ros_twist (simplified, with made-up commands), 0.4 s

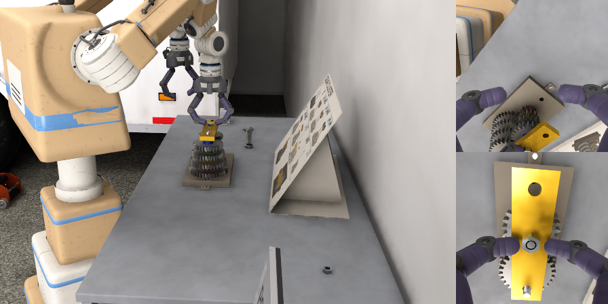R 375 -69 132, 0 -1 -100, 84 -55 0, 22, tips 0 -20 130, 0 19 131. L 363 96 180, 0 -1 -100, 99 17 -1, 48, tips 0 33 130, 0 -32 131. Base. Camera -274 -1220 562, 49 79 -36, 85 -52 1

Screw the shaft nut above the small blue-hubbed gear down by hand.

right_twist: {linear: {x: 0.000, y: 0.000, z: -0.001}, angular: {x: 0.00, y: 0.00, z: 0.12}}
right_gripper: {position: 0.020}
right_thumb: {thumb_x: 0.000, thumb_y: 0.006, thumb_z: 0.000}
right_index: {index_x: 0.000, index_y: -0.005, index_z: -0.001}
left_twist: {linear: {x: 0.000, y: 0.000, z: 0.000}, angular: {x: 0.00, y: 0.00, z: 0.00}}
left_gripper: {position: 0.048}
left_thumb: {thumb_x: 0.000, thumb_y: 0.000, thumb_z: 0.000}
left_index: {index_x: 0.000, index_y: 0.000, index_z: 0.000}
cmd_vel: {linear: {x: 0.000, y: 0.000}, angular: {z: 0.000}}
